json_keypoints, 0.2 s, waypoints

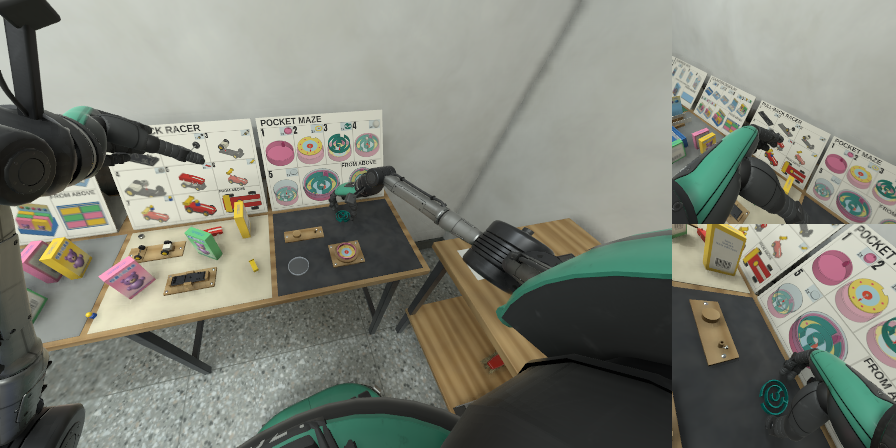R 614 -280 788, 1 0 -100, 90 44 1, 60, tips 15 10 124, 24 84 125, 6 84 125, -10 40 66, -21 39 59. L 498 78 1162, 52 -59 -62, -78 -62 -6, 96, tips 15 12 123, 21 -106 124, 4 -106 125, -13 -107 122, -28 -104 102. Camera 109 -31 1347, 61 -27 -74, -38 -93 3
{"right": {"points": [613.0, -279.6, 908.3, 578.3, -297.6, 788.1, 649.8, -262.7, 788.6], "thumb": [15.1, 9.7, 124.5], "index": [24.2, 84.2, 124.9], "middle": [6.1, 84.3, 125.1], "ring": [-9.8, 39.9, 65.8], "little": [-21.5, 39.2, 59.5]}, "left": {"points": [436.5, 148.4, 1236.3, 453.1, 41.6, 1158.2, 543.7, 113.7, 1165.0], "thumb": [15.0, 12.0, 123.1], "index": [21.1, -105.7, 124.2], "middle": [4.0, -106.2, 125.3], "ring": [-12.6, -106.9, 121.5], "little": [-28.1, -104.4, 102.2]}}

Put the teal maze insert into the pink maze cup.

{"right": {"points": [612.3, -279.3, 902.9, 577.5, -297.3, 782.7, 649.1, -262.4, 783.2], "thumb": [15.1, 9.4, 124.5], "middle": [6.0, 84.4, 125.1], "ring": [-9.9, 39.8, 65.7], "little": [-21.0, 39.3, 58.9]}, "left": {"points": [436.5, 148.4, 1236.3, 453.1, 41.7, 1158.2, 543.7, 113.8, 1165.0]}}
